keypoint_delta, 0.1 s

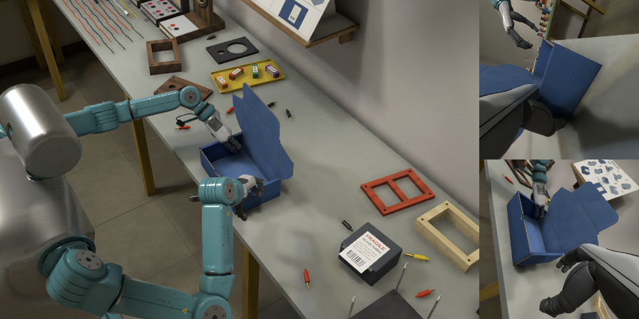R 22 1071 883, 26 97 3, 42 -14 90, 67, tips 15 6 124, 21 88 125, 4 88 125. L -28 1166 1212, 46 87 21, -54 8 84, 4, tips 14 -47 122, 21 -66 124, 4 -68 125. Base. Camera 1969, 0 71 70, 100 1 0

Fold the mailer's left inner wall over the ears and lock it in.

R523499486476502500506501493t500500500i500500500m500499500 L500501500502499497498500504t503482491i499512496m500507498 B500500500
